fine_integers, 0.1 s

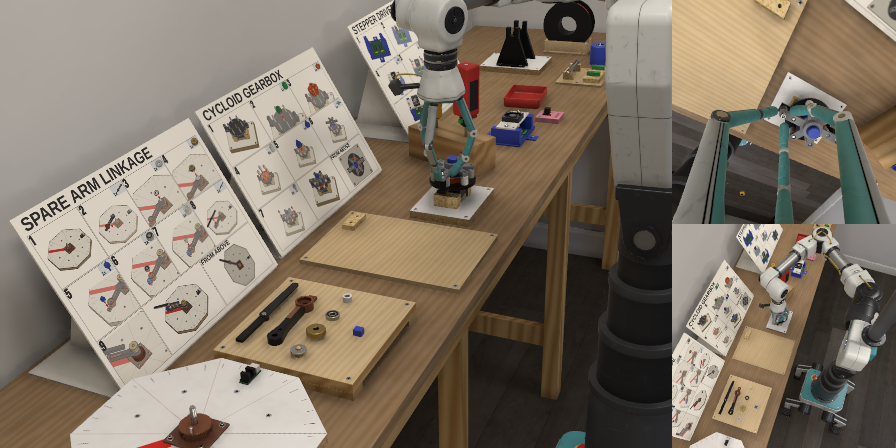R 411 -134 89, 0 0 -100, -1 -100 0, 22, tips 0 -17 199, 15 8 199, -15 9 200. Camera -207 1316 770, 46 -77 -44, -87 -48 -6
41088,-13415,8883,31404,-84,-23,2176,0,-1723,19930,1486,848,19944,-1497,907,19958

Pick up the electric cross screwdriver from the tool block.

41052,-13492,11468,31411,-495,-40,3920,0,-2923,19930,2486,1448,19944,-2497,1407,19958
